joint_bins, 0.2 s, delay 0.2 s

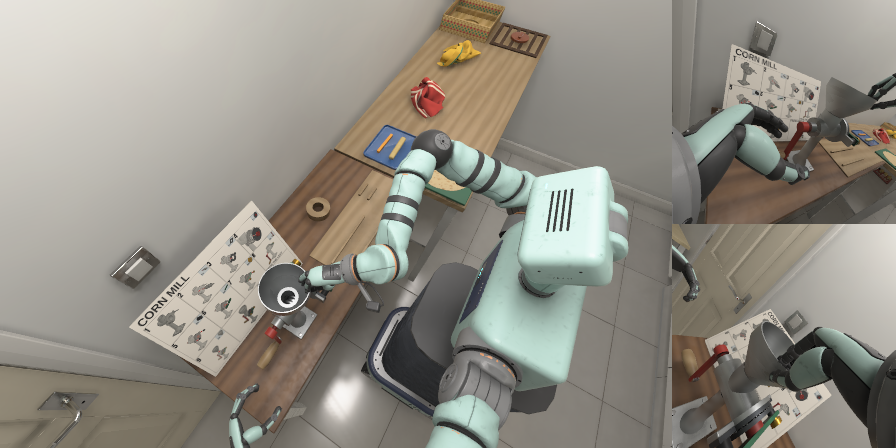R joints 118 15 -82 96 70 -79 114, 421 226 295, 35 21 -91, 77 48 41, 0, tips 13 31 104, 18 42 105, 3 42 105. L joints 9 105 -38 80 -10 82 119, 382 465 210, -10 -93 -35, -99 10 2, 55, tips 13 -5 105, 17 -72 105, 3 -73 105. Torso joints 296. Base. Camera 244 391 982, 27 -43 -86, -85 -53 0

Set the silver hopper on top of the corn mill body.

128 128 128 128 128 128 128 11 128 126 128 128 130 128 128 130 128 128 128 128 128 128 128 128 174 128 128 128 128 128 128 128 128 128 128 128 128 128
